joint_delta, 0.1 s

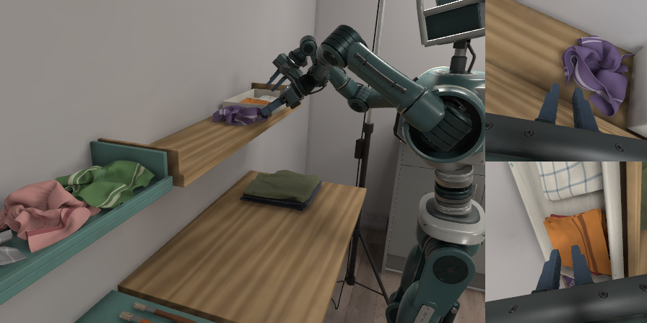R joints 73 30 -33 83 40 -97 -66, 650 -262 1260, 66 0 -75, -75 0 -66, 18. L joints 125 -7 -122 82 -104 73 107, 584 -29 1212, 77 24 -59, 30 -95 0, 21. Torso joints 503. Base. Camera 109 1242 1509, 38 -86 -33, -91 -41 1

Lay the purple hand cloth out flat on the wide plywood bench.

L488501492489492491496500 B500500500
